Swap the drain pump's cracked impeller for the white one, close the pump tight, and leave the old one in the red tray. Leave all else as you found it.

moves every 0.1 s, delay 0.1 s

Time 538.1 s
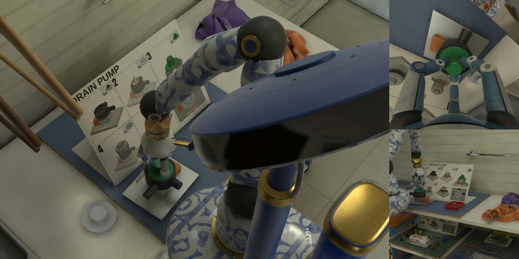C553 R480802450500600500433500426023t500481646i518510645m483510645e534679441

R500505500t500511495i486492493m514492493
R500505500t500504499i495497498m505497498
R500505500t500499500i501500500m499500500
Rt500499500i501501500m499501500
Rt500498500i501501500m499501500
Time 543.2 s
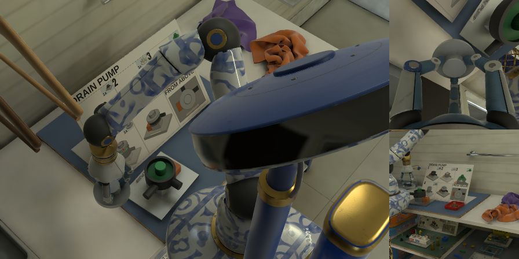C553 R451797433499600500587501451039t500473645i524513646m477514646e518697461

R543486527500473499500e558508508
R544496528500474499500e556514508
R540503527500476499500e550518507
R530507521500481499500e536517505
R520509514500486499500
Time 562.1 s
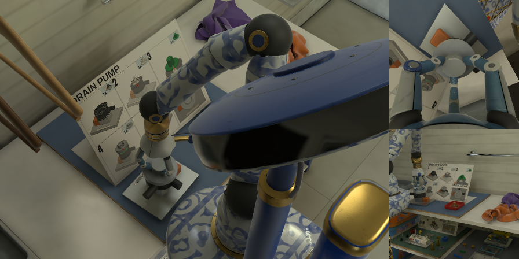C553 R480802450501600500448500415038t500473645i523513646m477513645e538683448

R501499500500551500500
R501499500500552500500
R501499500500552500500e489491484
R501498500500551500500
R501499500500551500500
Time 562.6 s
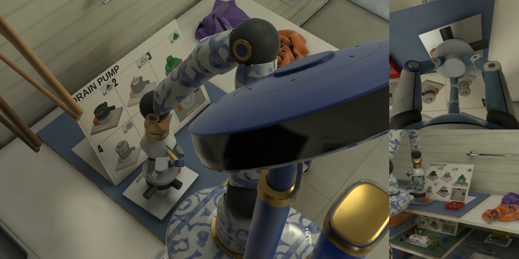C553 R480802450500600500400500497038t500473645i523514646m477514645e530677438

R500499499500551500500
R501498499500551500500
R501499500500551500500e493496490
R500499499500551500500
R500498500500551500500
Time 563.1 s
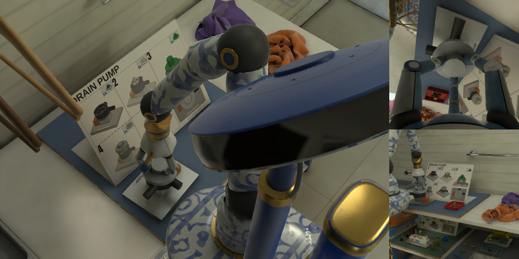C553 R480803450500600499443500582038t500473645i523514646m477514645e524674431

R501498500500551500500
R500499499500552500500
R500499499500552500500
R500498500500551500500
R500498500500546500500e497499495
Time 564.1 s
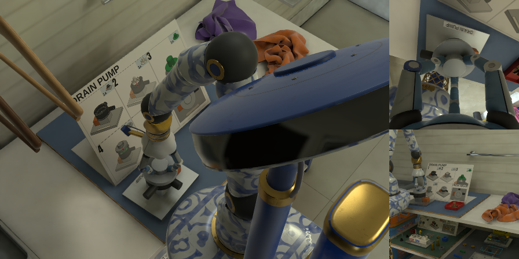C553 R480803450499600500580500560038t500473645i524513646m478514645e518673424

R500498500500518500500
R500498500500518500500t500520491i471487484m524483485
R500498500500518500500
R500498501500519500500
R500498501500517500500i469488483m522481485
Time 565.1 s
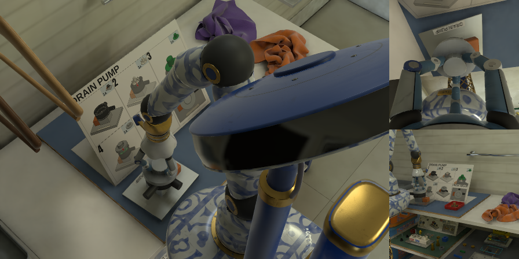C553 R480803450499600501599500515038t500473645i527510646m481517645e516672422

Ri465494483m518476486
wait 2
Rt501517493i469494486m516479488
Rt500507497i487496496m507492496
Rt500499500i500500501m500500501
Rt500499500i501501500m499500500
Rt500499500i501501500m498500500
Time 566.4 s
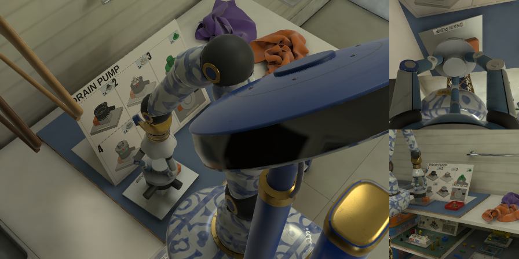C553 R480803450499600500599500517051t500466646i531514647m473519646e516672422

R500499500t500498501i501503500m496500501
R500493500t500496500i503503500m495501500
R501484500i503503500
R503475498
R506469494
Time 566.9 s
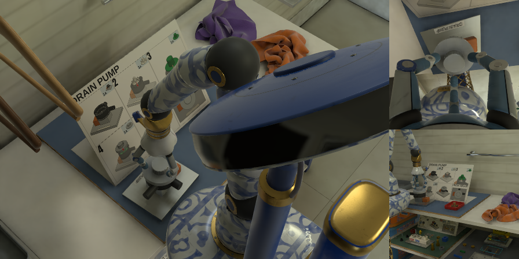C553 R481798450499600501599501516062t500461646i534519647m466519647e518671419

R512467489
R518467484499500499500
R521471481
R520475482
R516480486
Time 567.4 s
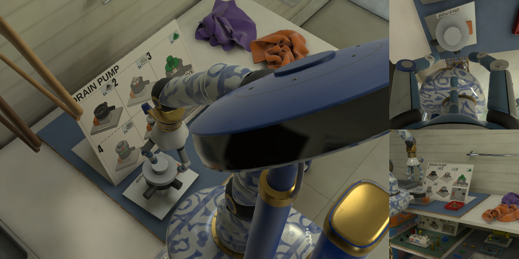C553 R489781442499600501599501517064t500460646i535520647m465520646e531667397

R512485490
R507492494
R502497498499500499500
R500500500
hold
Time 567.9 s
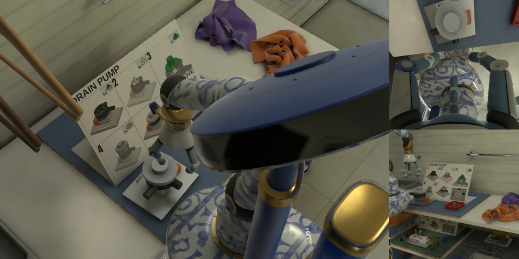C553 R493775438500600500599500517064t500460646i535520647m465520646e537669385

hold
hold
hold
hold
hold
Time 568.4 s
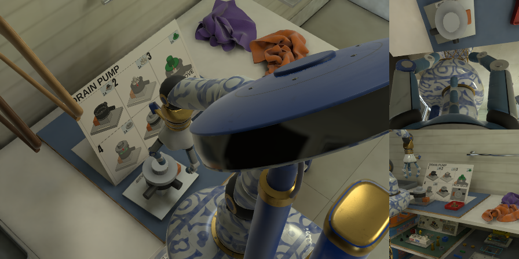C553 R493775438500600500599500517064t500460646i535520647m465520646e537668386

hold
hold
hold
hold
hold
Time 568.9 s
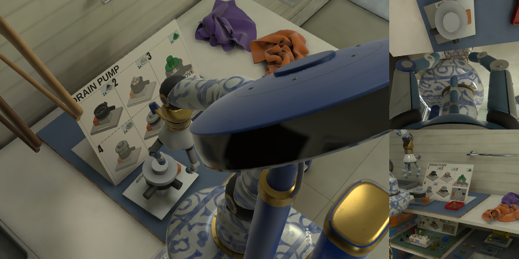C553 R493775438500600500599500517064t500460646i535520647m465520646e537668386

done
